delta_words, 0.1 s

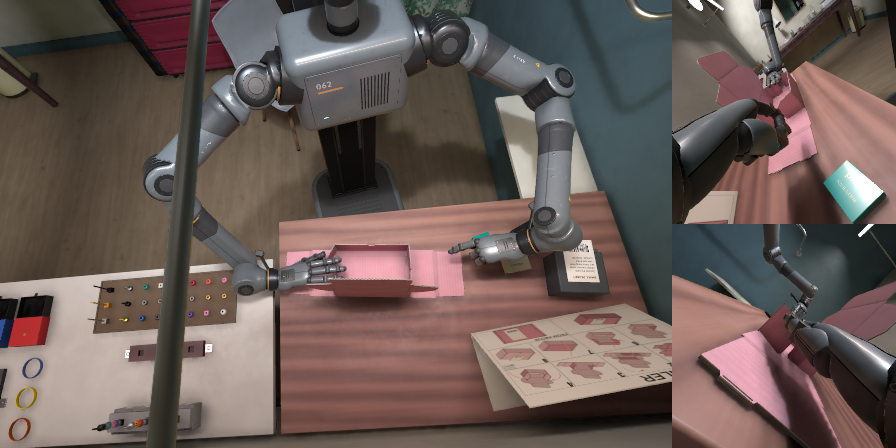R -151 1066 225, 59 81 0, 80 -59 13, 28, tips 58 103 74, 33 143 96, 6 152 102, -22 145 96. L 283 978 258, -22 97 -2, 97 22 12, 0, tips 35 -77 94, 30 -110 121, 6 -40 65, -13 -37 59. Base. Camera 1858, -9 94 34, 100 10 0

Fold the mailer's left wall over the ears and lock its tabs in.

R left 4 down 21 away 2 tipaway 2 tipleft 4 close 2t500500500i499499500m500501499r503474522 L right 31 down 27 near 7 tipaway 1 cw 7 tipright 6t500500500i500500500m500500500r500500500 B500500500
